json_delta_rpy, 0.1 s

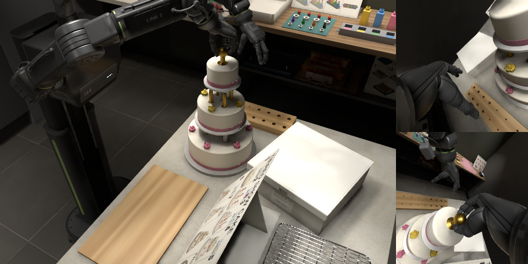R 563 94 1305, 0 0 -100, 64 77 0, 22, tips 13 23 104, 20 57 105, 5 57 104, -9 35 47, -18 35 43. L 589 267 1209, 0 0 -100, -96 28 0, 81, tips 12 11 103, 20 -89 104, 6 -90 105, -8 -34 56, -18 -33 50. Base. Camera 949 -733 1811, -37 64 -67, 88 48 -2

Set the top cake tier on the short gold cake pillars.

{"right": {"grip": 0.09}}
